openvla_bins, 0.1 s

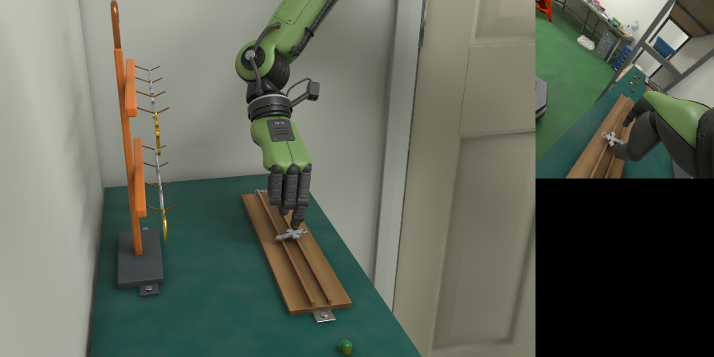R 31 51 848, -3 95 32, 28 31 -91, 22, tips 15 21 124, 15 72 125, 7 43 74, -10 40 66. Camera 438, 0 -92 -40

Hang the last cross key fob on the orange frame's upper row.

128 128 129 128 128 128 58 128 128 128 128 128 128 128 128 128 128 128 128
